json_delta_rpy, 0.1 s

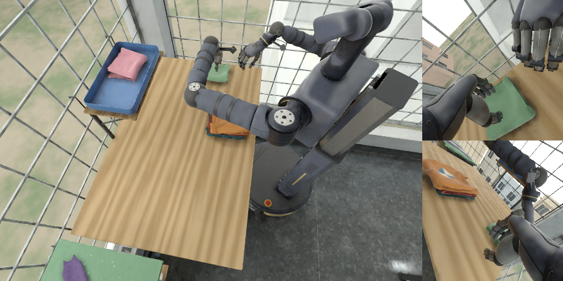R 455 -128 82, 10 24 -97, 37 89 26, 31, tips 15 24 124, 21 70 125, 4 70 125, -13 70 122, -28 72 109. L 587 -40 70, -4 7 -100, -51 86 8, 46, tips 15 -16 124, 21 -77 125, 4 -78 125, -13 -78 122, -27 -80 109. Base. Camera -19 641 934, 32 -32 -89, -73 -68 -2

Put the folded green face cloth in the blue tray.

{"left": {"position": {"x": -0.1, "y": 0.5, "z": -0.2}, "rotation": {"roll": -0.4, "pitch": -0.2, "yaw": 0.0}}}
